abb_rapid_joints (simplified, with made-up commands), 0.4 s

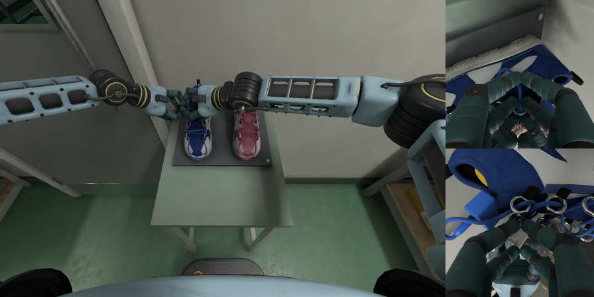R joints 90 23 -102 93 -112 24 68, 570 105 968, 41 71 -57, -80 -1 -60, 0, tips 19 -7 132, 19 9 132, -19 8 131, -19 -8 131. L joints 103 53 -118 100 -78 27 26, 592 137 938, 44 -54 -72, 83 -5 55, 0, tips 19 7 130, 19 -4 131, -19 -9 132, -19 9 132. Torso joints 682. Base. Head 0 55. Camera 142 1 1371, 56 0 -83, 0 -100 0
T_ROB_R: MoveAbsJ [90.2,23.4,-102.4,93.0,-111.7,24.1,67.9], v10, fine, tool0;
T_ROB_R: g_MoveTo 0.3;
T_ROB_R: Set_thumb [18.7,-7.0,132.0];
T_ROB_R: Set_index [18.6,9.5,132.0];
T_ROB_R: Set_middle [-18.6,7.9,130.8];
T_ROB_R: Set_ring [-18.6,-7.7,130.8];
T_ROB_L: MoveAbsJ [102.5,52.7,-117.8,100.2,-77.7,27.0,26.1], v10, fine, tool0;
T_ROB_L: g_MoveTo 0.0;
T_ROB_L: Set_thumb [18.8,7.2,130.5];
T_ROB_L: Set_index [18.6,-4.3,130.9];
T_ROB_L: Set_middle [-18.6,-8.9,131.6];
T_ROB_L: Set_ring [-18.6,9.4,132.1];
Set_torso [681.5];
Set_base [0.0,0.0,0.0];
Set_head [0.1,55.0];

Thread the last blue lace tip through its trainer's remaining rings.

T_ROB_R: MoveAbsJ [90.2,23.4,-102.4,92.9,-111.8,24.1,67.9], v10, fine, tool0;
T_ROB_R: g_MoveTo 0.0;
T_ROB_R: Set_thumb [18.7,-5.4,130.1];
T_ROB_R: Set_index [18.6,4.8,130.0];
T_ROB_R: Set_middle [-18.6,-0.4,129.4];
T_ROB_R: Set_ring [-18.6,0.6,129.4];
T_ROB_L: Set_thumb [18.8,1.8,128.6];
T_ROB_L: Set_index [18.6,5.0,126.9];
T_ROB_L: Set_middle [-18.6,3.4,126.5];
T_ROB_L: Set_ring [-18.6,-3.3,126.9];
Set_base [0.0,0.1,0.0];
